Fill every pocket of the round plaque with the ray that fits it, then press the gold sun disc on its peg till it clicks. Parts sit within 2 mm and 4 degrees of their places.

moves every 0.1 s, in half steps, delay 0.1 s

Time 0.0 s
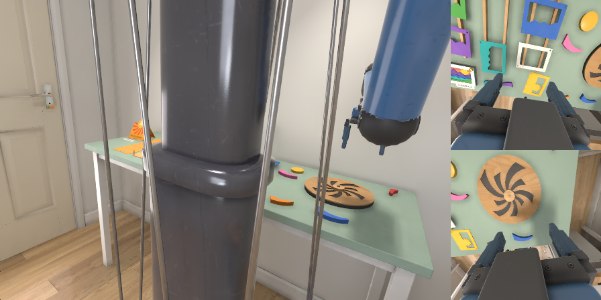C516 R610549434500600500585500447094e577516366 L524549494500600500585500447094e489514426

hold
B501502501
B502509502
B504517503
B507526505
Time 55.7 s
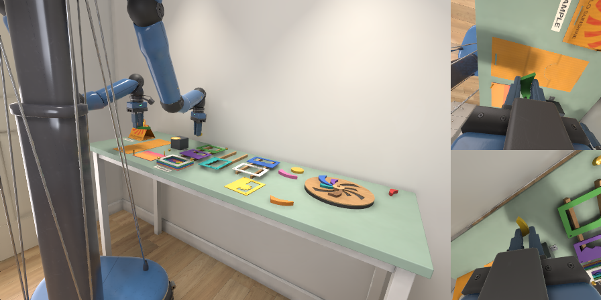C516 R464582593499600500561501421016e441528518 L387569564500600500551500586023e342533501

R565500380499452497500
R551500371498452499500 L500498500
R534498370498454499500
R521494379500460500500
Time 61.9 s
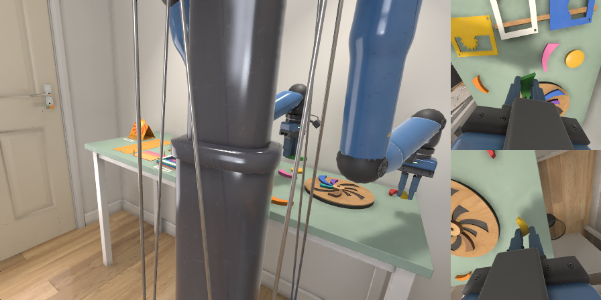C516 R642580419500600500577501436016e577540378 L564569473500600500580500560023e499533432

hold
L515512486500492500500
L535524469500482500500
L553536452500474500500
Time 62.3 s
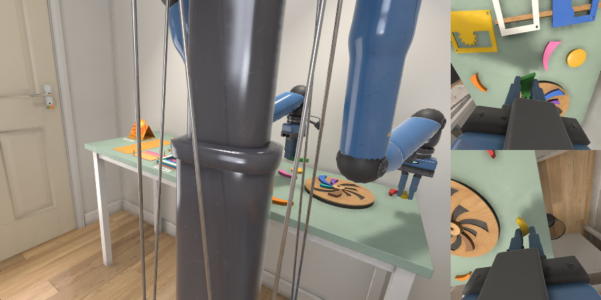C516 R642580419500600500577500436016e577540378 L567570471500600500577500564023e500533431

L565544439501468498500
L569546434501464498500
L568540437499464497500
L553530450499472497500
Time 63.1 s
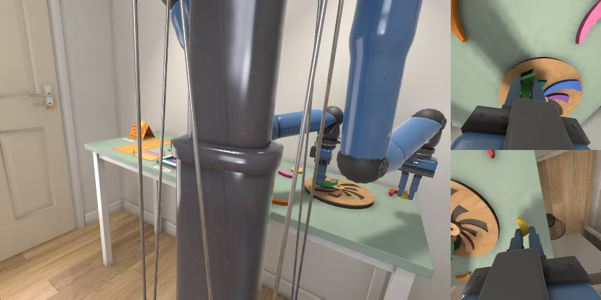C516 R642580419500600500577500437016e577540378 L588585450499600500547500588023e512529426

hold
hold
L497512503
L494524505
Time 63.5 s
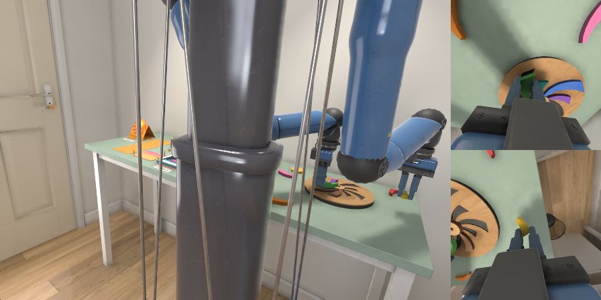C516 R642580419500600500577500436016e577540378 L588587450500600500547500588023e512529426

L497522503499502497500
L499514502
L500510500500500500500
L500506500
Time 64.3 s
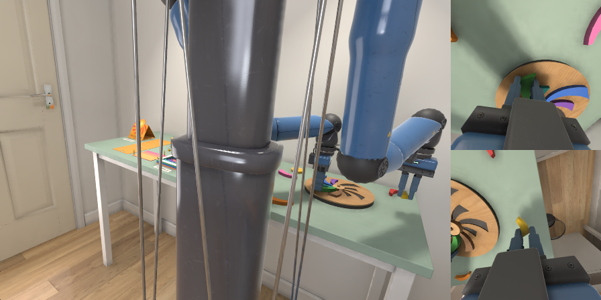C516 R642580419500600500577500436016e577540378 L588591451501600500547500588024e512529426

L498510499
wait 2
L500502500
L502498501
hold
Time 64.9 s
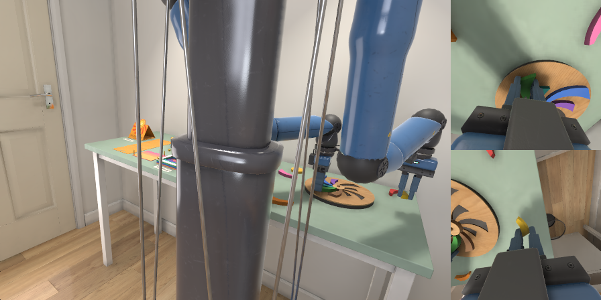C516 R642580419500600500577500436016e577540378 L588591451500600500547500588023e512529426

L500500500
hold
L499502502
L500502500
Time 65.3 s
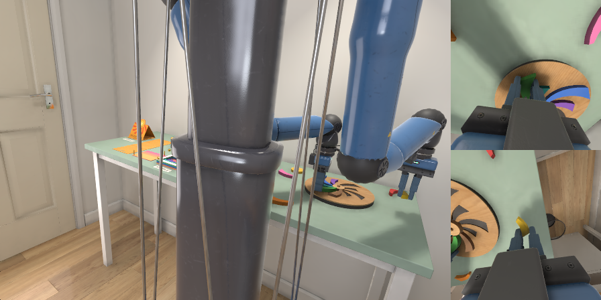C516 R642580419500600500577500436016e577540378 L588591451500600500547500588023e512529426

L498504499
hold
hold
L498502499
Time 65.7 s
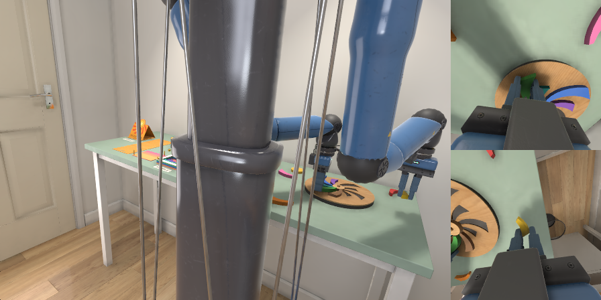C516 R642580419500600500577500436016e577540378 L588591451500600500547500588023e512529426

L498498499
L497498501
L499500502
L498502499500498500500
L499502497
hold
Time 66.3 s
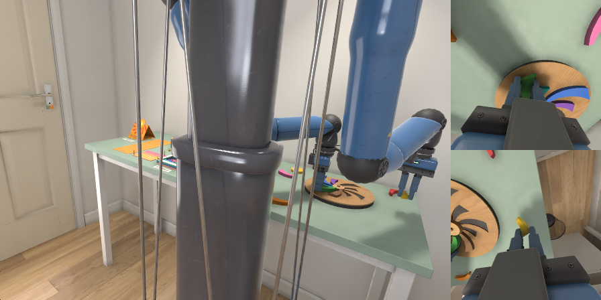C516 R642580419500600500577500436016e577540378 L588591451500600500547500588023e511529426

L500504500
hold
hold
L500496500
L500490500
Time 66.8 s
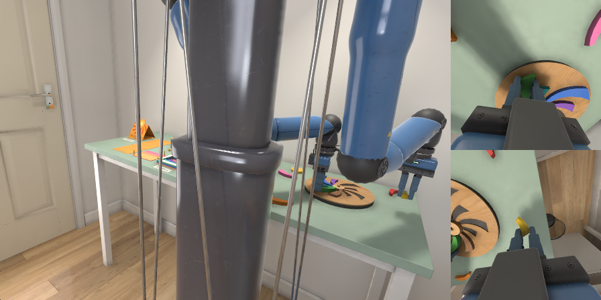C516 R642580419500600500577500436016e577540378 L588591451500600500547500588023e512529426

hold
L500500500500502500500
L502504501
L503504499
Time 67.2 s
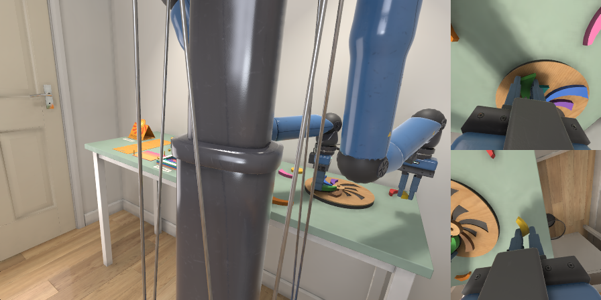C516 R642580419500600500577500436016e577540378 L588590451500600500547500588023e512529426

L501504498
hold
L499502502
L499502502
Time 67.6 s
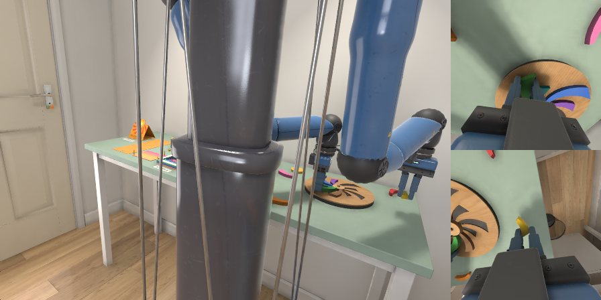C516 R642580419500600500577500436016e577540378 L588591450500600500547500588023e512529426

hold
L498504499
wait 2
L498502499
L500498500
hold
L499500502
L500502500
L499502496
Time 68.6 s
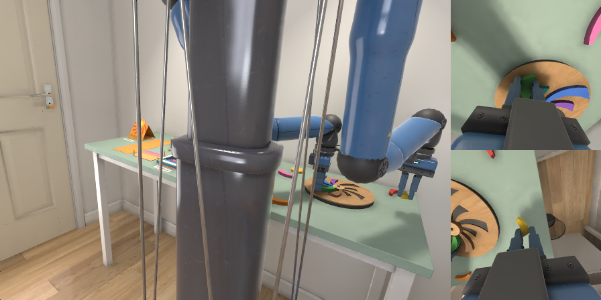C516 R642580419500600500577500436016e577540378 L588591451500600500548500588023e512529426

L499504497
hold
hold
L497502501500498500500
L496498501
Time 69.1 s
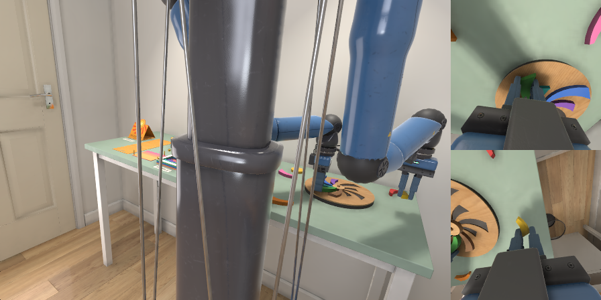C516 R642580419500600500577500436016e577540378 L588591450500600500547500588023e512529426

L496498499
L499500497
L500502500
hold
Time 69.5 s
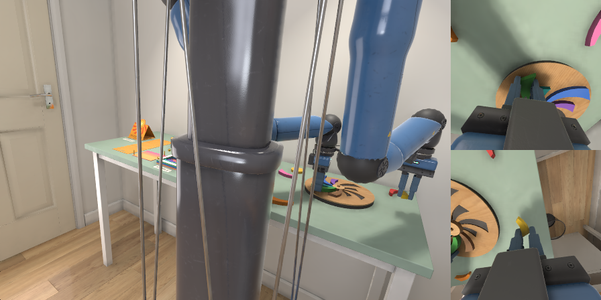C516 R642580419500600500577500436016e577540378 L588591450500600500547500588023e511529426

L499502502
L500504500
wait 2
L500500500
L501496498
L503496499500498500500
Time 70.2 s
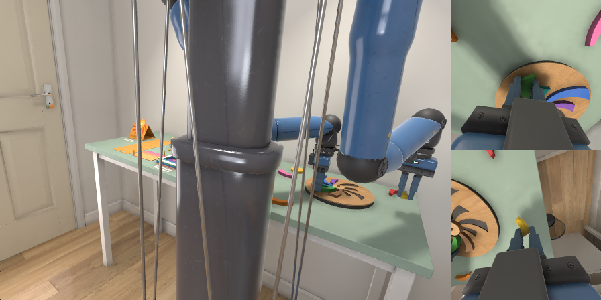C516 R642580419500600500577500436016e577540378 L588591450500600500547500588023e511530426

hold
L502500501
L502504501
L500504500
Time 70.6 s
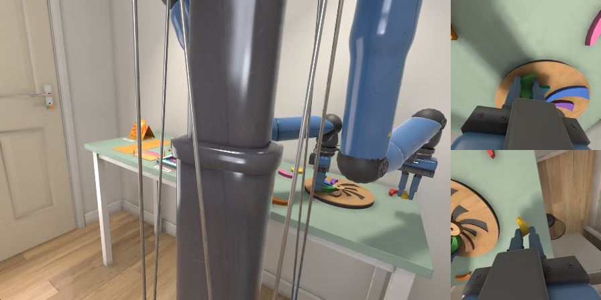C516 R642580419500600500577500436016e577540378 L588591450500600500546500589023e512529426

L498502499500502500500
L498504499
L498506499500500500500
hold
hold
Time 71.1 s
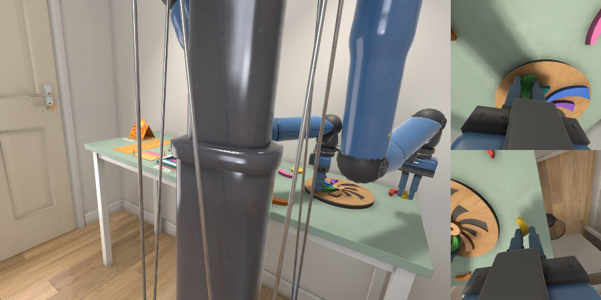C516 R642580419500600500577500436016e577540378 L588591450500600500547500588023e512529426

L498498499
L499494497
L501492498
hold
L500500500
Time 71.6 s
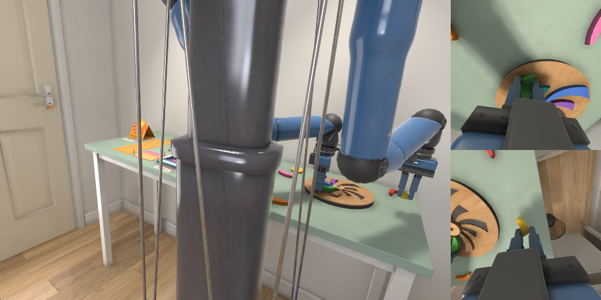C516 R642580419500600500577500436016e577540378 L588590450500600500547500589023e512529426

L500504500
hold
hold
hold
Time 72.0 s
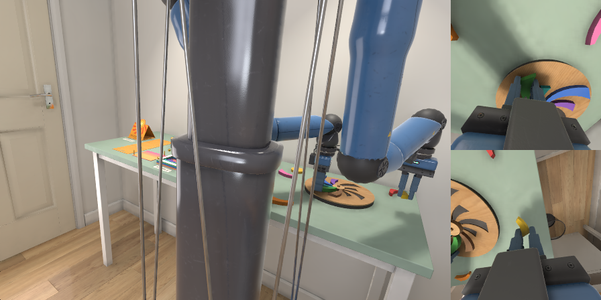C516 R642580419500600500577500436016e577540378 L588591450500600500547500589023e512529426

hold
hold
L501498498
hold
hold
L500500500
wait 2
L500500500
L500502500
hold
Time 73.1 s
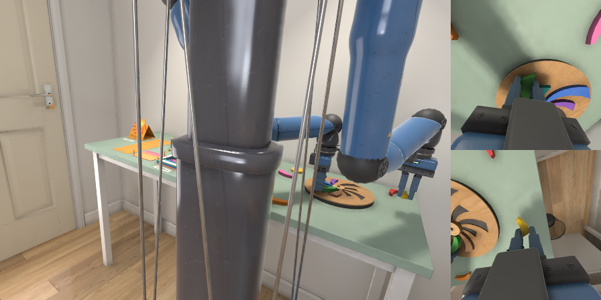C516 R642580419500600500577500436016e577540378 L588591450500600500547500589023e512529426

L500502500
L500502500
L500502500
L500504500
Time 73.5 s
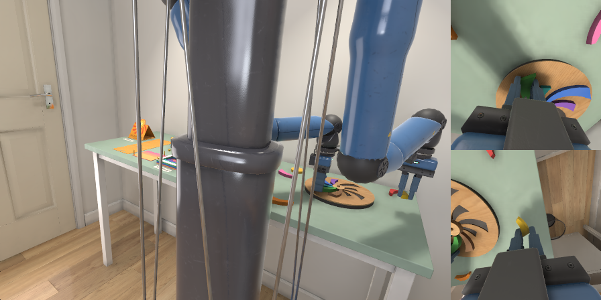C516 R642580419500600500577500436016e577540378 L588591450500600500547500589023e512529426

L500506500
hold
hold
hold
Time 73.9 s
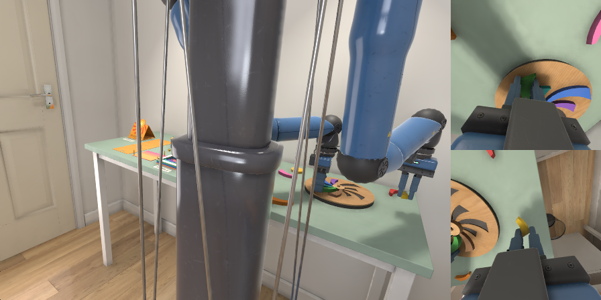C516 R642580419500600500577500437016e577540378 L588592450500600500546500589023e512529426

hold
L499500497500500500514
hold
hold
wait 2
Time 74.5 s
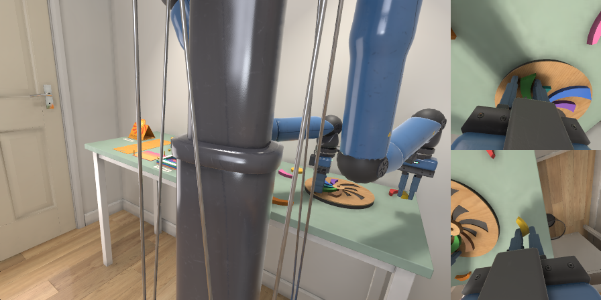C516 R642580419500600500577500436016e577540378 L588592450500600500546500589037e512529426

L500490500
L501478503
L501468503
L500468500
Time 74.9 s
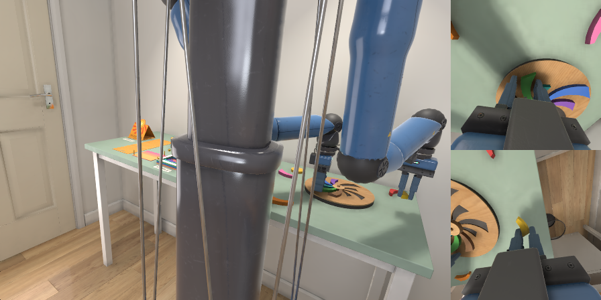C516 R642580419500600500577500436016e577540378 L588589450500600500546500589037e512529426

L500480500
hold
hold
hold
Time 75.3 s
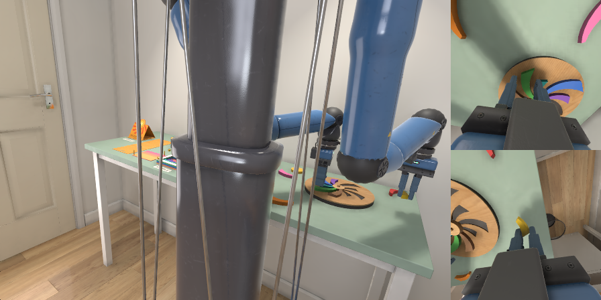C516 R642580419500600500577500436016e577540378 L589585450500600500546500589037e512529426

R484502510500494500500 L481492507
R468504521500486500500 L458486514
R452506533500480500500 L437492522
R441508542500476500500 L420498529
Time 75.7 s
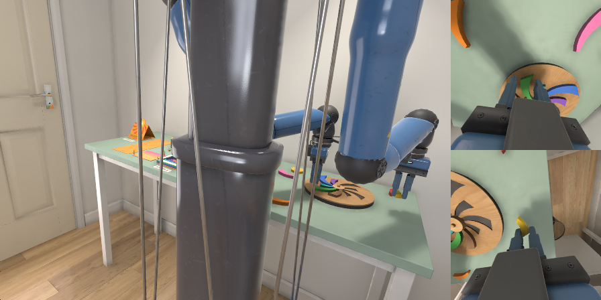C516 R638581422500600500582500442016e575541377 L583584452500600500546500589037e508531426

R428506549500470500500 L403500537
R422502555500466500500 L393500540
R427500553502468501500 L389500541
R436500543502474501500 L387500540
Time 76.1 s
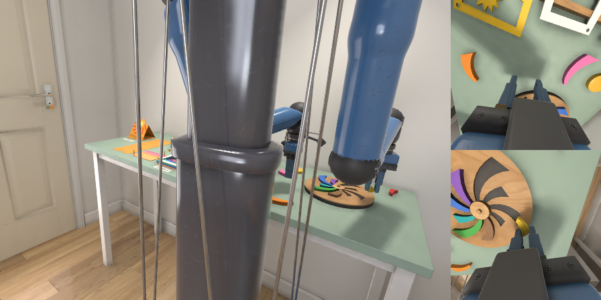C516 R622582434500600499593499463016e571541375 L561584461501600500546500589037e493537424

R452506533502480501500 L387500540
R467512525500486500500 L387498540
R481516515499490502500 L389496541
R489516507 L388496543
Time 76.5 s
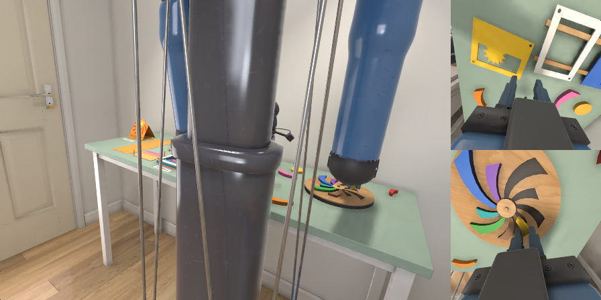C516 R613584441500600499597499476016e571541374 L536583470501600500546500589037e478540419

R495512503 L388496543
R500504500 L389496541
L398496537
L413498531
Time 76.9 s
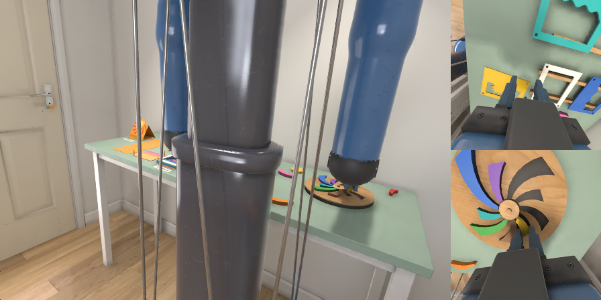C516 R612586441500600500597500477016e570541374 L512582479501600500546500589037e470541413

L433498525
L454498519
L473500513
L487500507
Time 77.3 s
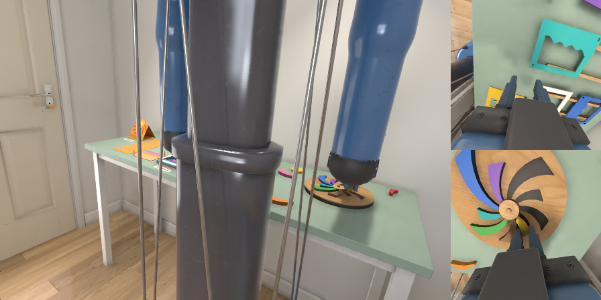C516 R612586441500600500597500477016e570541374 L499582484501600500546500589037e469541411

hold
L500500500499500502500
L500500500
hold
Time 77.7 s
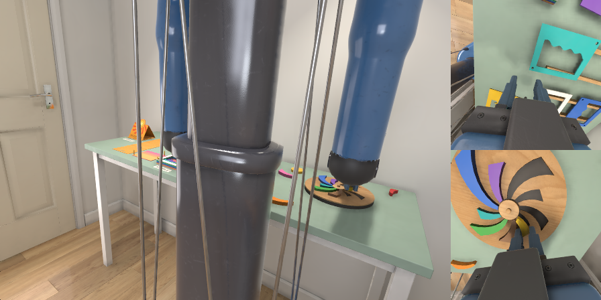C516 R612586441500600500597500477016e570541374 L498582484500600500547500588037e469541412

hold
hold
R501500498
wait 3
R501510498
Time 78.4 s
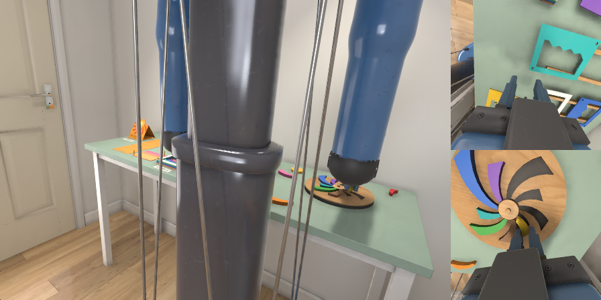C516 R612586441500600500597500477016e570541374 L498582484500600500547500588037e469541412

R503520497
R503520499
R500514500
R498510499
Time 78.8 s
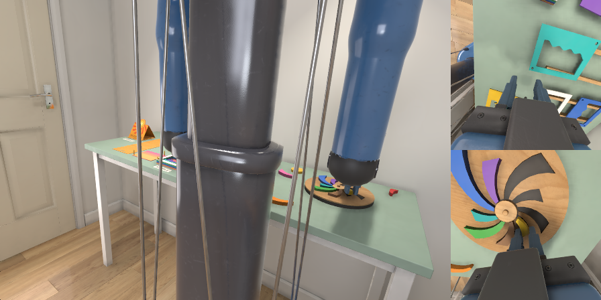C516 R612590441500600500597500477016e570541374 L498582484500600500547500588037e469541412

R498506499
R500504500
R501504498
R501506498
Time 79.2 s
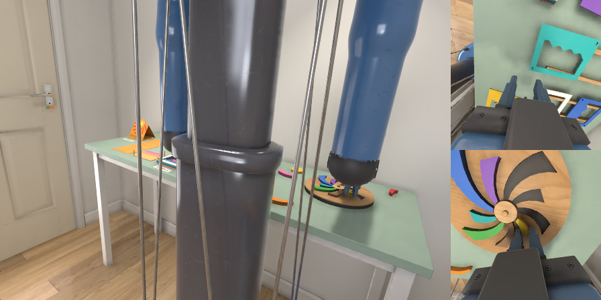C516 R612590441500600500597500477016e570541374 L498582484500600500547500588037e469541412

R500508500
R500508500500500500500
hold
hold
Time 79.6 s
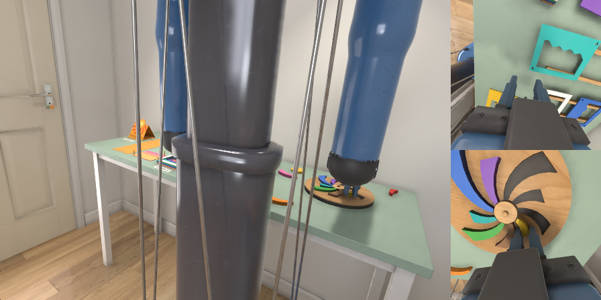C516 R612591441500600500597500477016e570541374 L498582484500600500547500588037e469541412

R500502500
R499498502
R501498503
R501500503
hold
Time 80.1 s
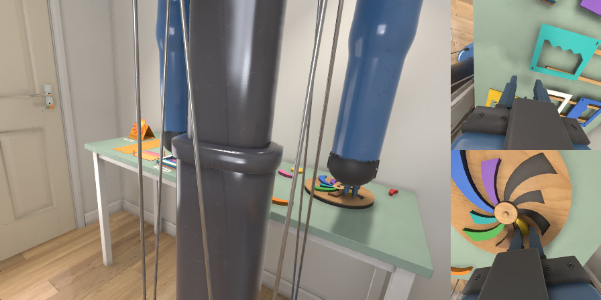C516 R612591441500600500597500477016e570541374 L498582484500600500547500588037e469541412

R498502499
hold
R501502498
hold
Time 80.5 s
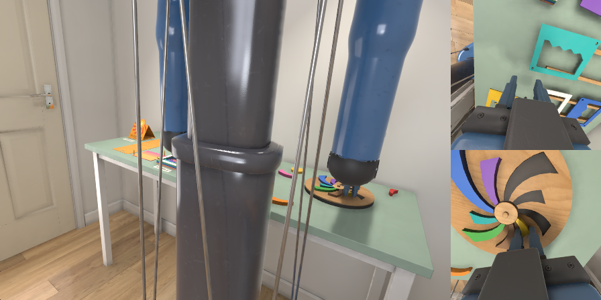C516 R612591441500600500597500477016e570541374 L498582484500600500547500588037e469541412

R500502500
hold
R500500500
R500500500500498500510
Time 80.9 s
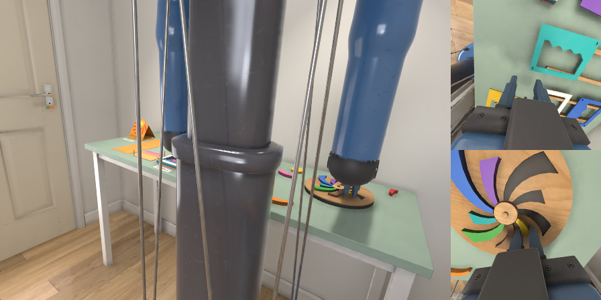C516 R612591441500600500597500477016e570541374 L498582484500600500547500588037e469541412

R500500500500500500504
R500498500
R500488500
R500478500
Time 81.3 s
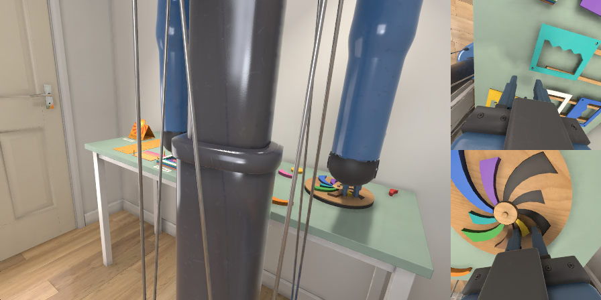C516 R612591441500600500597500477020e570541374 L498582484500600500547500588037e469541412

R500470500
R501470498
R500480500
hold
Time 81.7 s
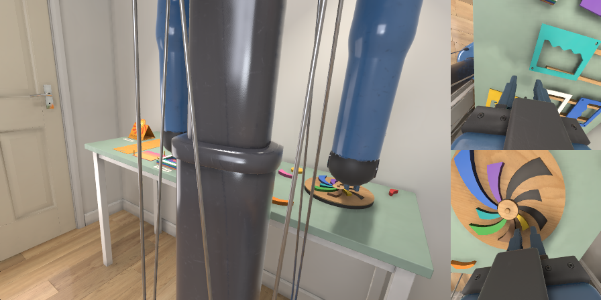C516 R612585441500600500597500477020e570541374 L498582484500600500547500588037e469541412

hold
hold
R519494506500508500513
R541490515500518500500
R561494525500528500500
